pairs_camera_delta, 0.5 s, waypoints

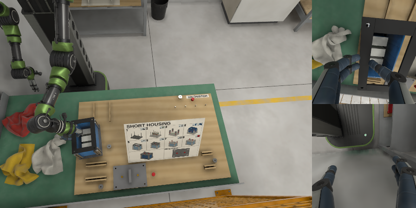R -915 -173 1540, -7 41 91, 11 91 -40, 126, tips 0 -75 146, 12 74 147, -12 74 147. L -436 169 1053, -6 43 90, 98 -15 14, 19, tips 0 19 145, 12 -17 146, -12 -17 146. Base. Camera 2075, 7 -41 -91

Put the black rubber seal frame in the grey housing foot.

R: position x=+0 y=+0 z=+0 rotation rx=+0.0 ry=-0.1 rz=+0.0 thumb thumb_x=+0 thumb_y=+0 thumb_z=+0 index index_x=+0 index_y=+0 index_z=+0 middle middle_x=+0 middle_y=+0 middle_z=+0 | L: position x=-2 y=+1 z=+7 rotation rx=+0.6 ry=+0.3 rz=-0.1 grip=-15 thumb thumb_x=+0 thumb_y=-15 thumb_z=-6 index index_x=+0 index_y=+10 index_z=-3 middle middle_x=+0 middle_y=+13 middle_z=-5 | base forward=+0 left=+0 turn_left=+0.0
